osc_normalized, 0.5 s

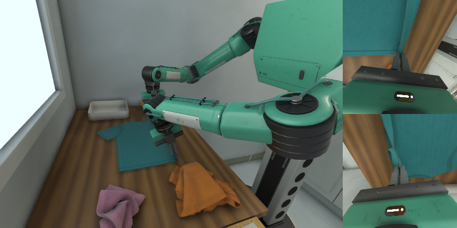R 538 -311 871, -12 0 -99, 99 1 -12, 5. L 527 -46 826, -36 -1 -93, -93 -1 36, 5. Base. Camera 739 446 1227, -33 -85 -41, -94 33 8

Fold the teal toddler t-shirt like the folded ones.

[0.284, 0.002, -0.180, -0.010, 0.141, 0.000, 0.88, 0.065, -0.001, -0.038, -0.002, 0.183, 0.000, 0.89, 0.000, 0.000, 0.000]
